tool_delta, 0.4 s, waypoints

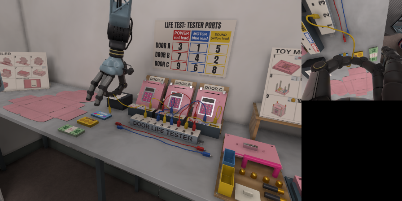R -165 248 728, -14 99 0, -63 -8 -77, 0, tips 0 -11 157, 30 95 176, 0 5 159, -30 95 176. Base. Camera 402, 2 34 94, 100 -5 0

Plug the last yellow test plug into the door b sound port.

R564528501494505449500t500514491i500500500m500478484r500500500 B500500500
